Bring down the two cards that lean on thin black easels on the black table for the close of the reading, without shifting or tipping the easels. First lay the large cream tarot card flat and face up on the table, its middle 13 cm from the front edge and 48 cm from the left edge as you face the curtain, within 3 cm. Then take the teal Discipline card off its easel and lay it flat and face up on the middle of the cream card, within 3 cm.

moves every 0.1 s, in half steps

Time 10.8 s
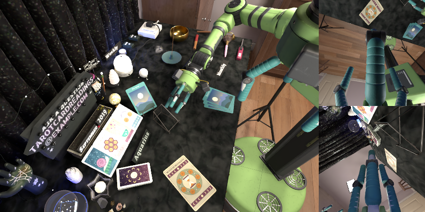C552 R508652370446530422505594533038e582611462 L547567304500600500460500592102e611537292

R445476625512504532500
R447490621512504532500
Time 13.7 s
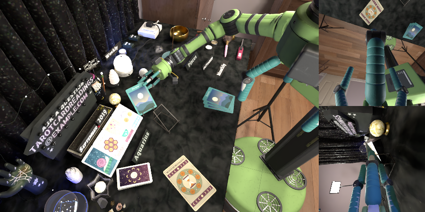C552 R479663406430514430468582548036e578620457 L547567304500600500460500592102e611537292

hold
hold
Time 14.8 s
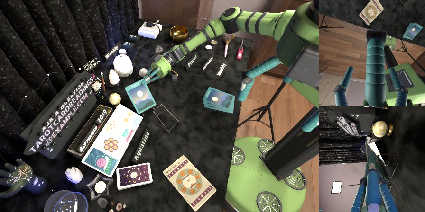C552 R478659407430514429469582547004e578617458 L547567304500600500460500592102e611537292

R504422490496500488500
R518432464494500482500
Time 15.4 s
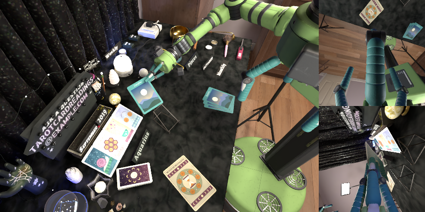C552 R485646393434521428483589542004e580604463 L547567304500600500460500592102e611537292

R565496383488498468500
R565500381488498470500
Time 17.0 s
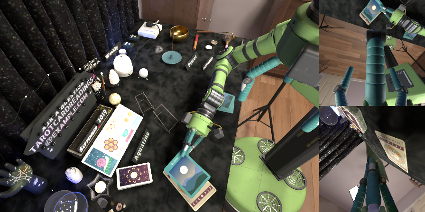C552 R518664322449536422527593525004e576649430 L547567304500600500460500592102e611537292

hold
hold
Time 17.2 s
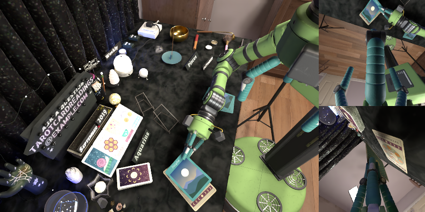C552 R518664321449536422527593525004e577650428 L547567304500600500460500592102e611537292

hold
hold
R498508500
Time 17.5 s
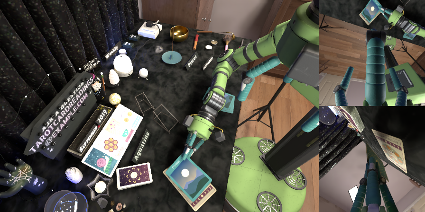C552 R518665320449536422527593526004e577650428 L547567304500600500460500592102e611537292

R498516500
R498528500e500500502
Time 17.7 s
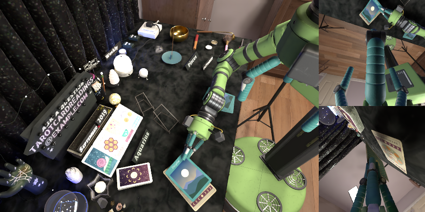C552 R518666320449536422527593526004e577650428 L547567304500600500460500592102e611537292

R500534502e502502502
R500534502e504502502
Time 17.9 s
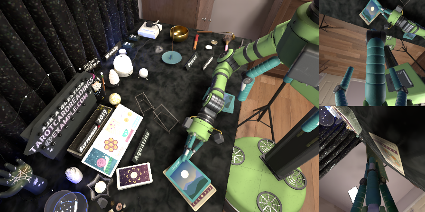C552 R518668320449536422527593526004e577650428 L547567304500600500460500592102e611537292

R500530502e506506498
R500526500500498498500e506506496
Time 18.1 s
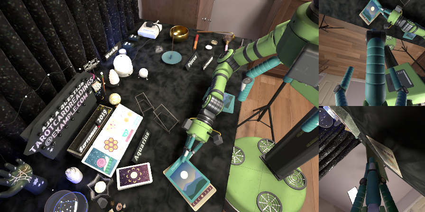C552 R518670321449536422527593526004e577651428 L547567304500600500460500592102e610537292

R500522500e506506496
R500518500e506504498
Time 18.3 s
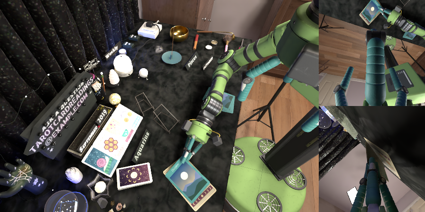C552 R518673321450537422528593526004e578651428 L547567304500600500460500592102e610537293

R500512500500500500522e504504498
R500508500e502502498
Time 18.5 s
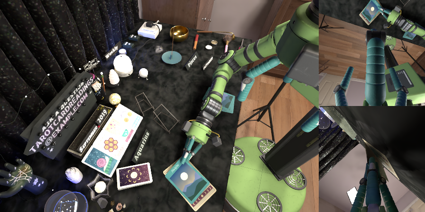C552 R518674321450537421528593526004e578652428 L547567304500600500460500592102e611537292

Re500502500
hold
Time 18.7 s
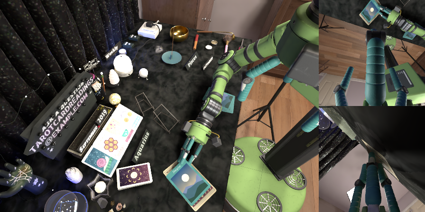C552 R518675321450537422528593526028e578652428 L547567304500600500460500592102e611537292

hold
hold
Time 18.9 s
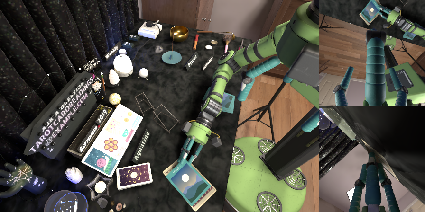C552 R518675321450537422528593526028e578652428 L547567304500600500460500592102e610537293

R502500504
R508500508
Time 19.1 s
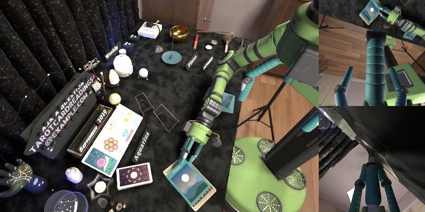C552 R518675321450537422528593526028e578652428 L547567304500600500460500592102e610537293

R514500514
R522498520
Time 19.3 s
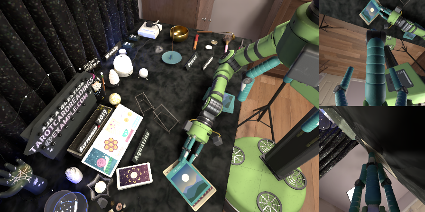C552 R519675322450537422528593526028e579652429 L547567304500600500460500592102e610537293

R526498524
R528492524
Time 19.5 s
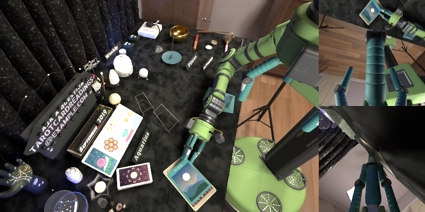C552 R522674324450537422528593526028e581652431 L547567304500600500460500592102e610537293

R526476524
R524456522
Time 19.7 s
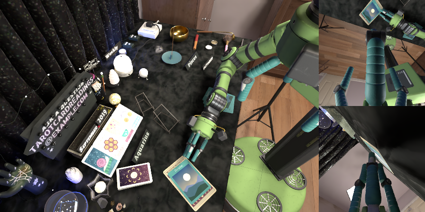C552 R524673326450537422528593526028e583651433 L547567304500600500460500592102e610537293

R516430522
R508414524500500500517e480460534
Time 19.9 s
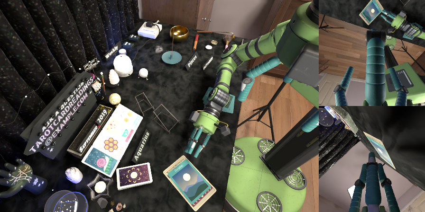C552 R525667328450537422528593526028e583650436 L547567304500600500460500592102e610537293

R494404530e468448538
R484408536500500500540e466440540
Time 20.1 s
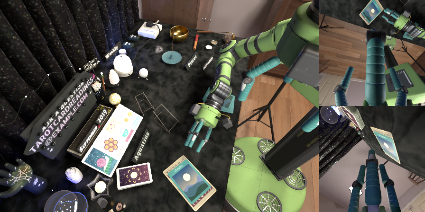C552 R525658331450537422528593526051e581646439 L547567304500600500460500592102e610537292

R482426532500500500540e472446534
R484446526500500500538
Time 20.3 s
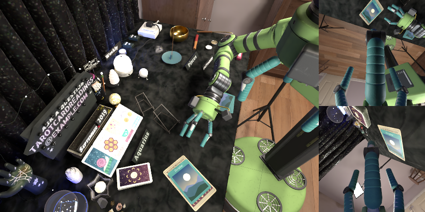C552 R523652334450537422528593526083e578641442 L547567304500600500460500592102e611537292

R492470514
hold
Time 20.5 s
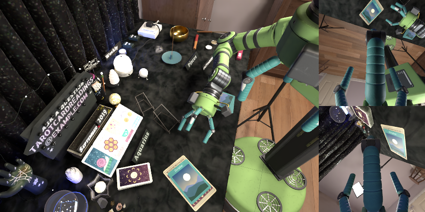C552 R522650335450537422528593526101e577638444 L547567304500600500460500592102e611537292

hold
hold
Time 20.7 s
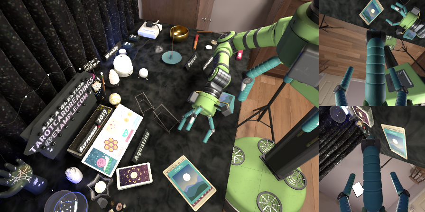C552 R522649335450537422528593526101e577638444 L547567304500600500460500592102e611537292

hold
hold
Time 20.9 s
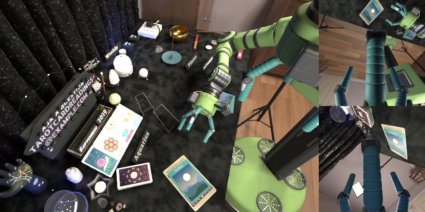C552 R522649335450537422528593526101e577638444 L547567304500600500460500592102e611537292

R500500500
hold
